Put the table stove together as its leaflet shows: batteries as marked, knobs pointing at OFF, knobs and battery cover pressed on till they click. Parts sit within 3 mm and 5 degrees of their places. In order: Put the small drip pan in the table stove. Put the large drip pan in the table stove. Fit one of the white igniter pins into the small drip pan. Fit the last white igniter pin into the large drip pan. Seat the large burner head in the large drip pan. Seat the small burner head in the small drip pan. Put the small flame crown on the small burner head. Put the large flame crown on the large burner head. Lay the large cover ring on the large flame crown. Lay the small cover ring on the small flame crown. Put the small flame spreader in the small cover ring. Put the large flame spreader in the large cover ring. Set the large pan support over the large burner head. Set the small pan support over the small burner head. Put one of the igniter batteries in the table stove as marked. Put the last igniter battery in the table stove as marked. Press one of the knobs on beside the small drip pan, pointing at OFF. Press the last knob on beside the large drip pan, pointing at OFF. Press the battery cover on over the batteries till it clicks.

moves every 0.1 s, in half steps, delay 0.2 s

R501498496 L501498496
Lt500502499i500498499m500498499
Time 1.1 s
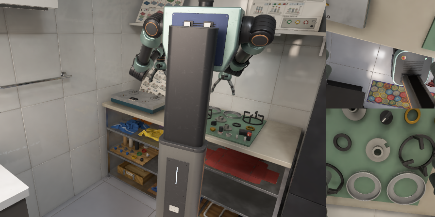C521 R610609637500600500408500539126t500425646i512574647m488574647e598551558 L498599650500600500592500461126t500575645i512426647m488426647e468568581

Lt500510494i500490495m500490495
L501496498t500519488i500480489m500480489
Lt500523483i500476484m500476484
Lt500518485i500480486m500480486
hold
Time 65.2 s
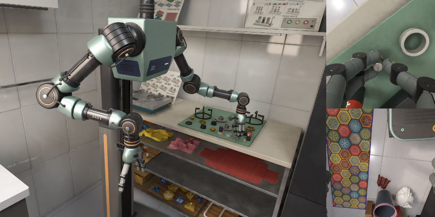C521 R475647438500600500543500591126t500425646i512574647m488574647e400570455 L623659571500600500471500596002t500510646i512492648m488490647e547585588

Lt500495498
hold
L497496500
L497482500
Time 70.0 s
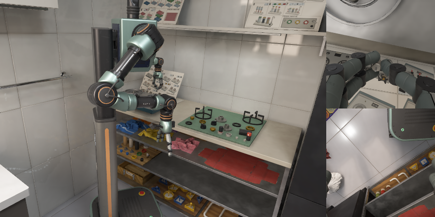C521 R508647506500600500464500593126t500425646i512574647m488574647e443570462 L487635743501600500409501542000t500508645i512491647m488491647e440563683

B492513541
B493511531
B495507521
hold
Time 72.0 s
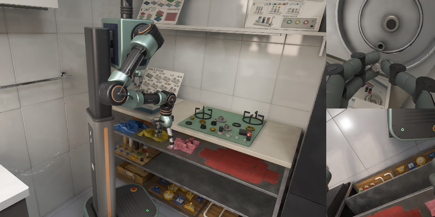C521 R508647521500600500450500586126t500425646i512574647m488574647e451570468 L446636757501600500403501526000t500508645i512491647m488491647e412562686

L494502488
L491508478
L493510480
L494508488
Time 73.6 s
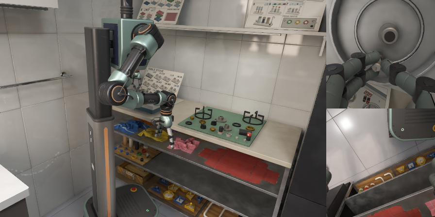C521 R508647521500600500450500586126t500425646i512574647m488574647e451570468 L445641754500600500403500526000t500508645i512491647m488491647e409564685

L500508497
hold
L501500498
Lm500505498
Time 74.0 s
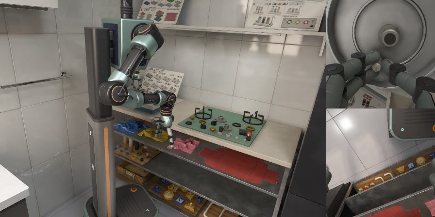C521 R508647521500600500450500586126t500425646i512574647m488574647e452570468 L445643753500600500403500526000t500508645i512491647m488491647e410565684

hold
hold
Lt500502500i500496500m500498500
L501498498t500515500i500485500m500486500
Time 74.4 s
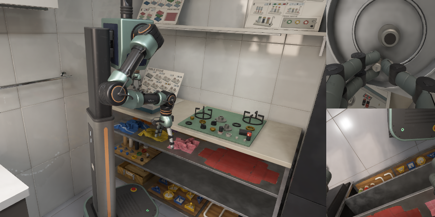C521 R508647521500600500450500586126t500425646i512574647m488574647e452570468 L445643753500600500403500526000t500508645i512491646m488491647e411565684

Lt500521500i500481500m500478500
Lt500522500i500479500m500478500
Li500487500m500486500
hold
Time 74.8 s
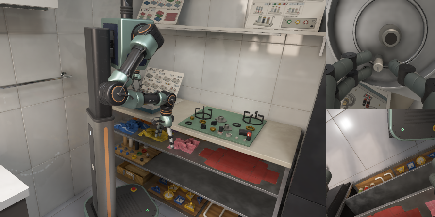C521 R508647521500600500450500586126t500425646i512574647m488574647e451570468 L445643753500600500403500526029t500523646i512478647m488477647e411565684

hold
L498494499
L498482499
L500466497
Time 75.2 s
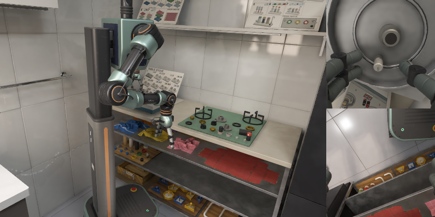C521 R508647521500600500450500586126t500425646i512574647m488574647e451570468 L445643753500600500403500526048t500533646i512468647m488468647e411565684

L506450492500502500500
L514444485500504500500
L520458480500508500500
L525480476500508500500
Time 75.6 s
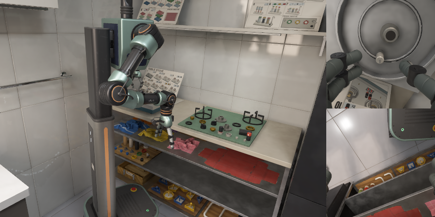C521 R508647521500600500450500586126t500425646i512574647m488574647e452570468 L446636753500600500404500527048t500533646i512468647m488468647e407562685

L519496482
L506498492500502500500
L500498497
hold
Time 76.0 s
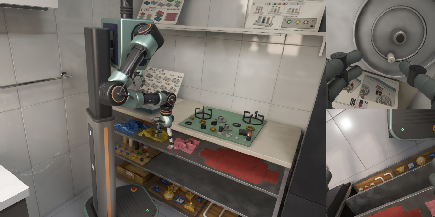C521 R508647521500600500450500586126t500425646i512574647m488574647e451570468 L450632749500600500405500530048t500533646i512468647m488468647e404561685

hold
B502496494
B506490483
B511483469
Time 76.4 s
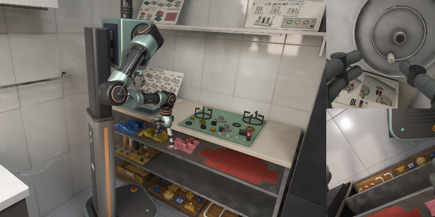C521 R508647521500600500450500586126t500425646i512574647m488574647e452570468 L450632749500600500405500531048t500533646i512468647m488468647e404561685

B515476457
B518469446
B521463436
B523459429
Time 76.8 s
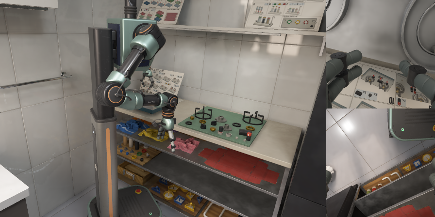C521 R512647510501600500458500591126t500425646i512574647m488574647e451570464 L475632744501600500408500540048t500533646i512468647m488468647e420561684

L500496497 B525456423
B526453419
B525454420
B525454419
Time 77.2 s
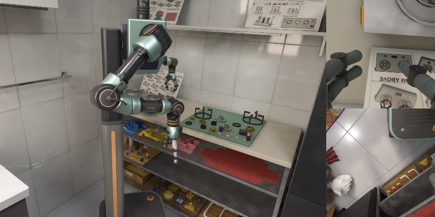C521 R517647486500600500478500598126t500425646i512574647m488574647e447570454 L529632722500600500419500558049t500533646i512468647m488468647e461561676

B524455422
B523459429
B521463435
B518470445
